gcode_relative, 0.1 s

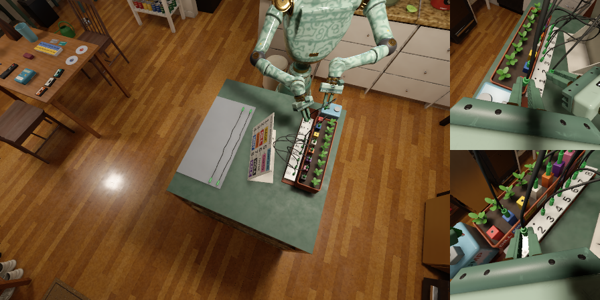R 607 -115 1012, 63 33 -70, 45 -89 -2, 12. L 567 -18 1071, 68 -17 -71, -25 -97 0, 12. Base. Camera 1285 -524 2093, -42 -7 -90, 2 100 -9

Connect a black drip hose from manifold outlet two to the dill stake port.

T1 G91 G1 X12.2 Y0.5 Z-12.0 A0.0 B0.0 C0.0 S0.3
T2 G91 G1 X5.5 Y-2.0 Z-10.0 A0.0 B0.0 C0.0 S0.0
